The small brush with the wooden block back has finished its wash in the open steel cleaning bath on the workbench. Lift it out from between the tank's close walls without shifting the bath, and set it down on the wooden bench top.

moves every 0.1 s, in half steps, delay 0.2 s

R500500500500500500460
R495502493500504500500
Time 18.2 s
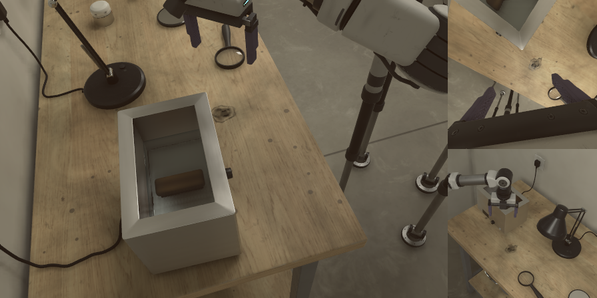C553 R490616391499600500413499550110e563586345

R489504481500510500500
R482510465500518500500
R474514449500526500500
R467518438500532500500
R464518433500534500500
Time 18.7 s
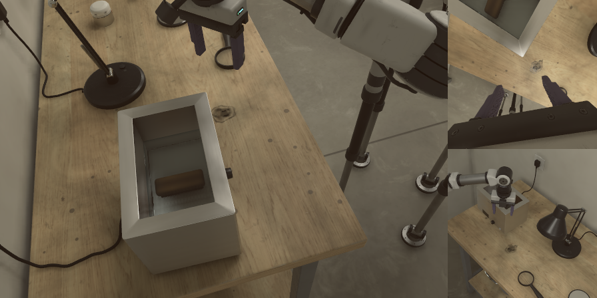C553 R486618385499600500420499560070e562589344

R462518432500536500500
R464518430500536500500
R464518430500536500500
R464520430500536500500
R461518430499536502500
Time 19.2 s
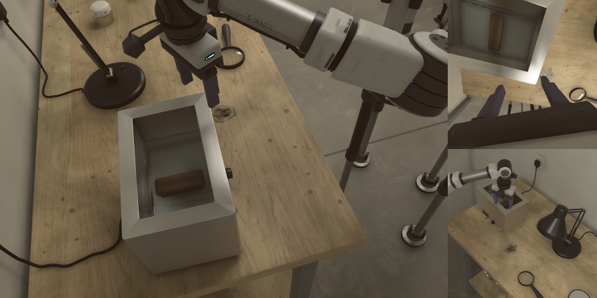C553 R477622368500600501442499581070e559595343

R461518430499536502500
R462518432499536502500
R465518434498534499500
R470514445497528500500
R478510460499522502500
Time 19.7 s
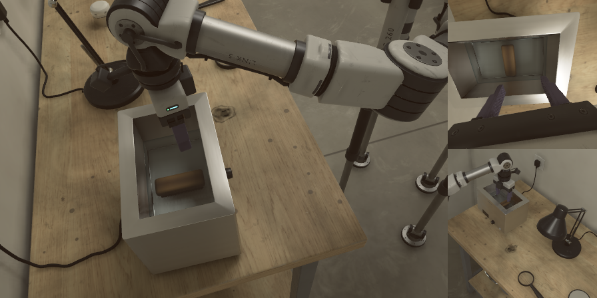C553 R468627350500600501470499595070e553599347

R487506477499514502500
R494502488
hold
hold
hold
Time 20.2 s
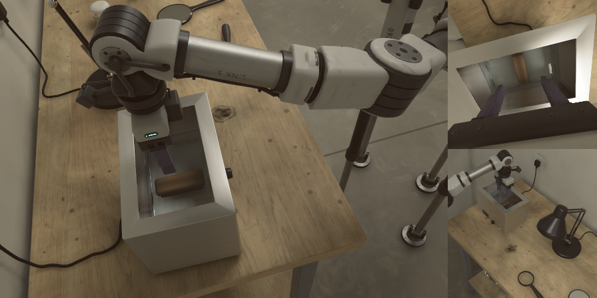C553 R464629344500600500481500598070e550600349

R500514500
R501532498
R505556497
R507570495
R505574497
R504566498502498501500
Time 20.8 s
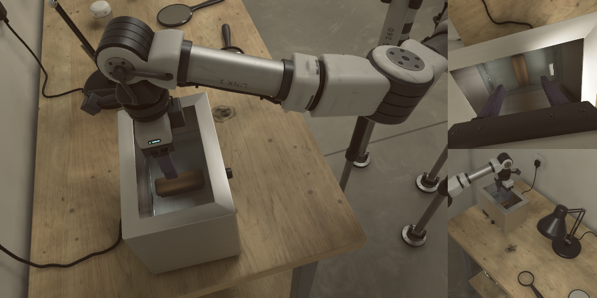C553 R465636344500600499480501598070e552604345

R504552501
R503540500
R502520501
R500508500
R500500500
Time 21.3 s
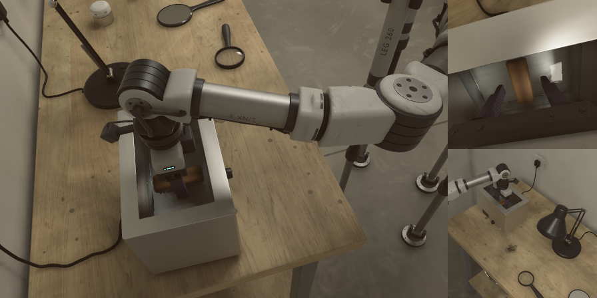C553 R466650343499600500480500598070e555611341

hold
hold
R500500500500500500460
R500500500500500500460
R500500500500500500460
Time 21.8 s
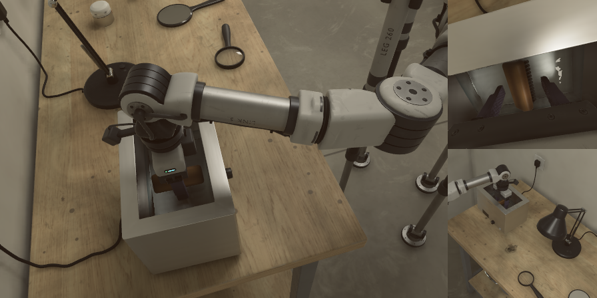C553 R466651343499600500480500598070e555611341

hold
hold
R500500500500500500460
R500500500500500500490
R500500500500500500490
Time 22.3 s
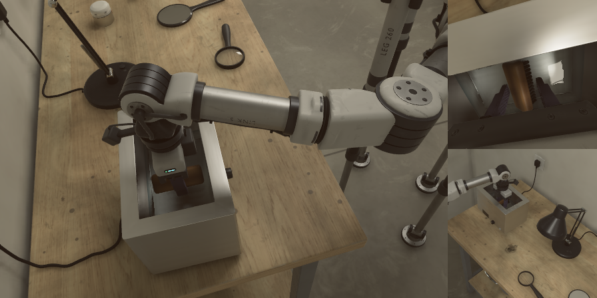C553 R466651343499600500480500598046e554611341

R500494500500500500490
R500478500
R500456500
R500430500
R500412500
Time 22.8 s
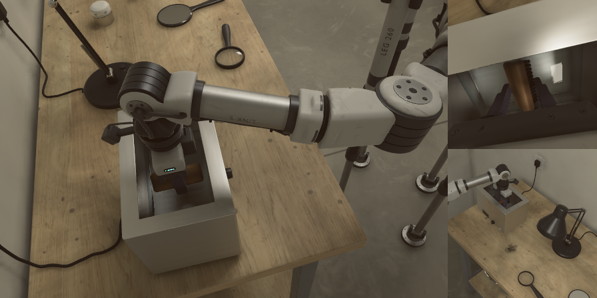C553 R466648343499600500479500598046e554609342

R500402500
R500410500
R498428499
R498454499
R500478500
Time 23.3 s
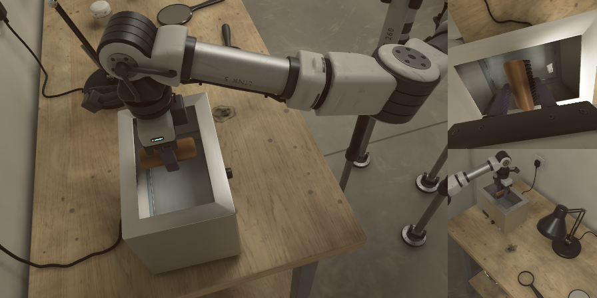C553 R466626343499600500480500598045e551598349

hold
R500500500
hold
hold
hold
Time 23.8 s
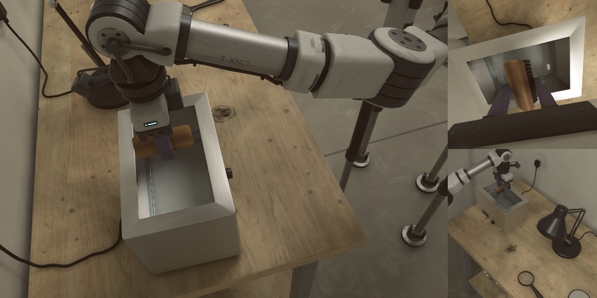C553 R466622343499600500480500598045e550596350

hold
hold
hold
R518500504497500498500
R539500508494500498500
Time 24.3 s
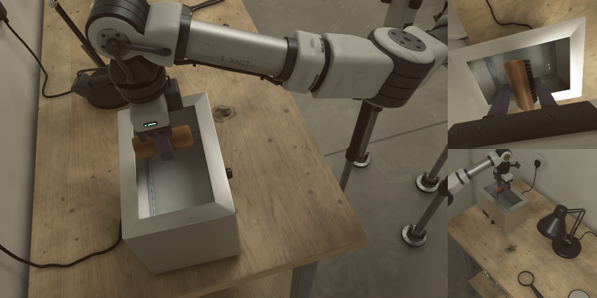C553 R466622343499600500480500598045e550596350

R570498512488500498500
R592498517485500496500
R606498521484500495500
R609498523484500495500
R612500523482500494500
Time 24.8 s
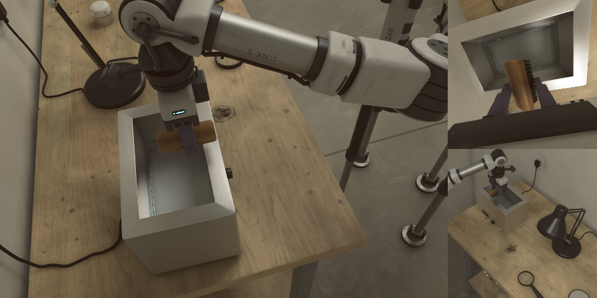C553 R481622346501600491480509597045e566594338

R611506521482500494500
R598528519481500495500
R580556515484500495500
R549586509487500494500
R523604503490500497500
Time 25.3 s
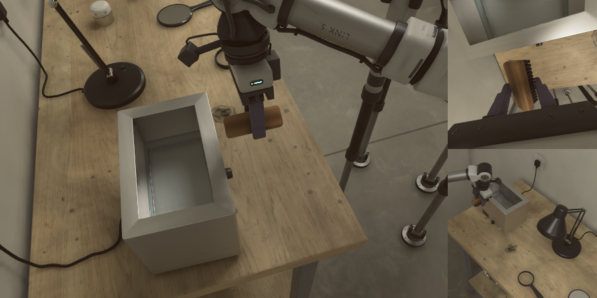C553 R507626351504596474480526594045e586591330

R506612499490500497500
R503610500491500498500
R500608500491500498500
R500602500493500499500
R500586500494500498500
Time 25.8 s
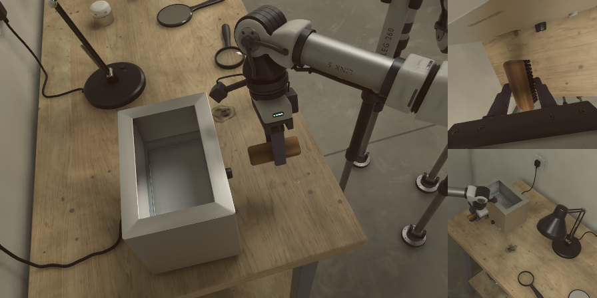C553 R512652352507593465481536591045e585601327

R503566500496500499500
R501546498
R500532500497500500500
R500518500
hold
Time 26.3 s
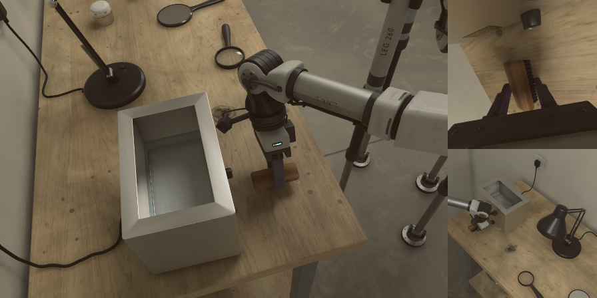C553 R512671351508592461481540590045e582607326

hold
R500500500500500500516
hold
hold
hold
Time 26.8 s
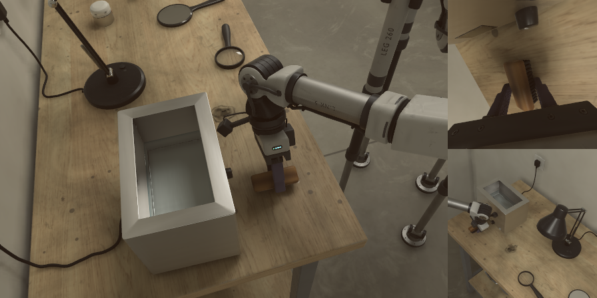C553 R512672352508591460481540590045e582607326

hold
hold
R500504503
R499486502e502482504
R500464503e507456511
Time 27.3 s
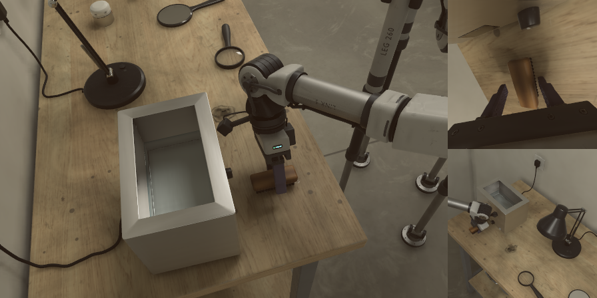C553 R512671351508591460481541589060e582607326

R502428501507500501500e521446509
R506408505516500502500
R509408507528500507500
R511420512535500507500
R513428513539500508500
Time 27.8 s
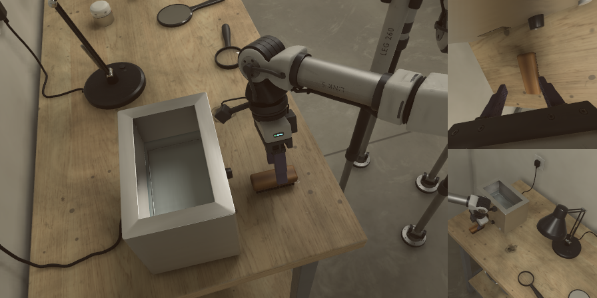C553 R512657352507594467481534592061e588598327

R513436513538500507500
R513450510532500505500
R507464508523500503500
R503482505512500502500
R502494501504500501500
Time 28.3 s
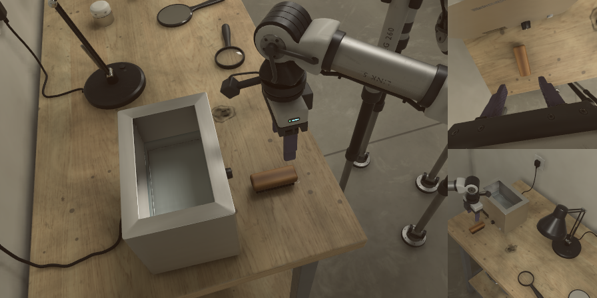C553 R516640355500600497480503598061e598600324

hold
hold
hold
hold
hold
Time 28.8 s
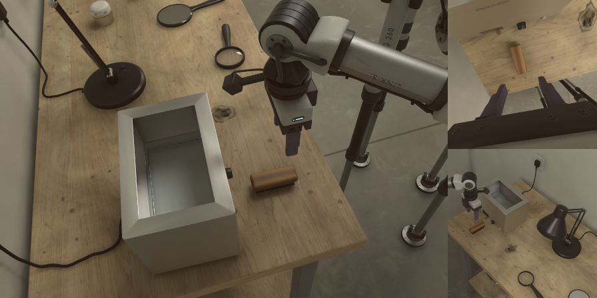C553 R516639356500600500480500598061e598601324

hold
hold
hold
hold
hold
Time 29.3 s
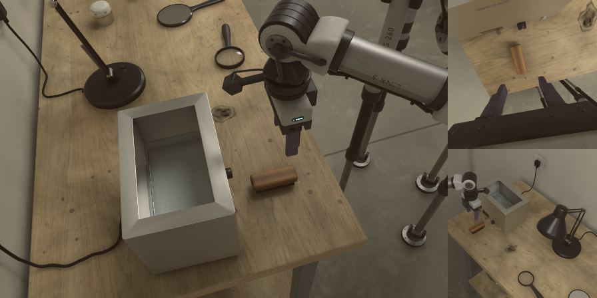C553 R516639356500600500480500598061e598601324

hold
hold
hold
hold
hold
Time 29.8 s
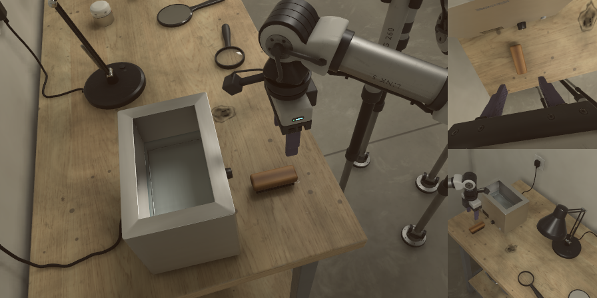C553 R516639356500600500480500598061e598601324

hold
hold
hold
hold
hold
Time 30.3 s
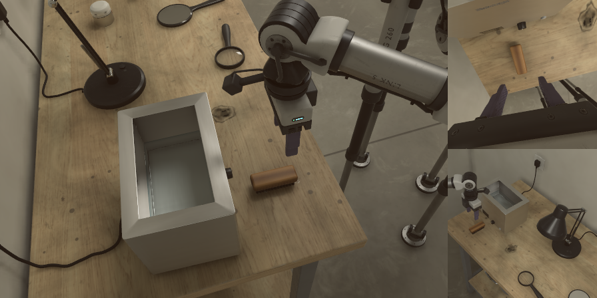C553 R516639356500600500480500598061e598601324

done
